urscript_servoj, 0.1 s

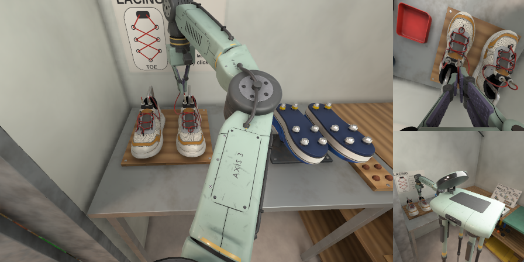R joints 45 111 -81 57 104 -109 12, 822 -151 214, 0 0 -100, -6 100 0, 3. Torso joints 605. Base. Head -17 41. Camera 236 -25 522, 72 -22 -66, -29 -96 0
servoj([0.7841, 1.9374, -1.4130, 0.9946, 1.8080, -1.8959, 0.2169])
rq_move(249)
set_torso([0.605])
set_base([0.000, 0.000, 0.0000])
set_head([-0.2986, 0.7215])

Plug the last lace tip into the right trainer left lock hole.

servoj([0.7780, 1.9361, -1.4156, 0.9873, 1.8005, -1.8915, 0.2142])
rq_move(255)
